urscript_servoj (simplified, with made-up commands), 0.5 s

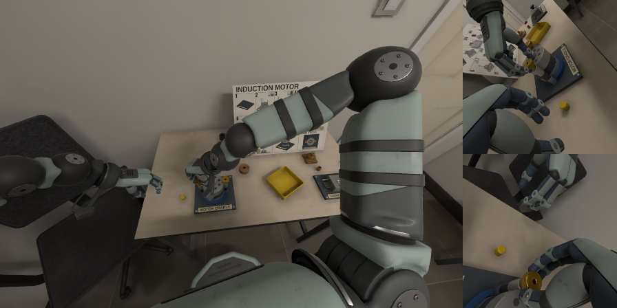R joints 133 21 60 128 36 8 -32, 400 10 106, 0 0 -100, 67 74 0, 18, tips 12 23 104, 20 54 105, 6 54 106, -8 35 48. L joints 144 53 36 123 28 -29 -93, 402 164 109, -1 0 -100, -18 98 0, 31, tips 13 -17 104, 20 -61 106, 5 -61 105, -8 -33 55. Torso joints 633. Base. Head -16 51. Camera 128 -20 560, 61 -18 -78, -28 -96 0
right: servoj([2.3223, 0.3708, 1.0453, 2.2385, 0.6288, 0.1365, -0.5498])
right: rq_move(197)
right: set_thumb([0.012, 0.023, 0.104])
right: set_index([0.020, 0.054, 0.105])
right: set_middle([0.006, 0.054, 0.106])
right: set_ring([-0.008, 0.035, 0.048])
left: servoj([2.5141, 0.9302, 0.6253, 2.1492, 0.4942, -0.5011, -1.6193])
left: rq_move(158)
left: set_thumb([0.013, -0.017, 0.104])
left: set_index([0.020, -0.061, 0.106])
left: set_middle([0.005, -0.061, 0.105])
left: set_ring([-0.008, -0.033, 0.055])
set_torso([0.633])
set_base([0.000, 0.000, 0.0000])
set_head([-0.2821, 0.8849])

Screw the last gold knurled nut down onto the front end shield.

right: servoj([2.4667, -0.1212, 1.1352, 2.1454, 1.1282, -0.0223, 0.7593])
right: rq_move(244)
right: set_thumb([0.014, 0.034, 0.102])
right: set_index([0.019, 0.048, 0.104])
right: set_middle([0.005, 0.047, 0.102])
right: set_ring([-0.009, 0.036, 0.047])
left: servoj([2.5110, 0.9296, 0.6248, 2.1497, 0.4926, -0.4976, -1.6202])
left: set_index([0.020, -0.061, 0.105])
set_torso([0.634])
set_base([0.000, 0.000, -0.0002])
